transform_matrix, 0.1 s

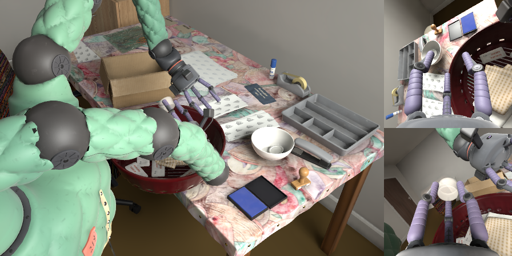R 256 414 263, -65 68 34, 72 69 1, 42. L 369 510 214, 72 -38 -58, -54 -83 -13, 63. Camera 447 -467 886, -11 78 -61, 99 14 1
right matrix: 0.227 0.723 -0.652 0.256 -0.252 0.691 0.677 0.414 0.941 0.011 0.340 0.263; gripper: 0.042
left matrix: 0.436 -0.541 0.719 0.369 -0.411 -0.830 -0.376 0.510 0.800 -0.132 -0.585 0.214; gripper: 0.063

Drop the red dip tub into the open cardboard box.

right matrix: 0.227 0.723 -0.652 0.256 -0.254 0.690 0.677 0.414 0.940 0.012 0.340 0.263; gripper: 0.032
left matrix: 0.361 -0.607 0.708 0.304 -0.368 -0.790 -0.489 0.499 0.857 -0.084 -0.509 0.244
